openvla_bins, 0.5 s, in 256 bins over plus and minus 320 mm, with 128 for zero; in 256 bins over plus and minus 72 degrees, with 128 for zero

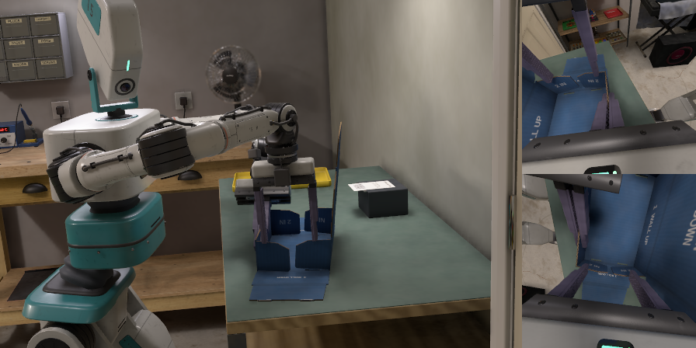R 62 133 1465, 10 97 23, 99 -6 -14, 97. L -2 161 1542, -5 84 -54, -99 3 15, 3. Base. Camera 548, -7 -97 -23

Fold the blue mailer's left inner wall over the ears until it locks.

128 128 128 128 128 128 198 128 128 128 128 128 128 43 128 128 128
